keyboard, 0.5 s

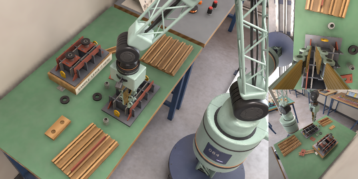R 5 1038 719, 1 100 2, -82 0 58, 14. Base. Camera 2001, 3 80 60, 100 -3 0

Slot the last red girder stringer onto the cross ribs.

> a72 f29 s88 e2
